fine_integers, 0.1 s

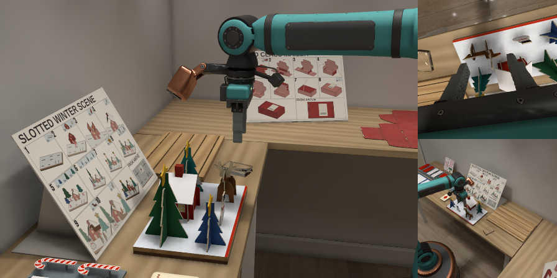R 480 -14 207, 0 0 -100, -25 97 0, 60. Base. Camera 104 933 548, 41 -85 -33, -90 -43 0
47994,-1443,20712,3961,-31126,1,5963,0,0,0

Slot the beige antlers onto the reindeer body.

44265,-2318,24874,3952,-31102,4,5963,-12,15,0
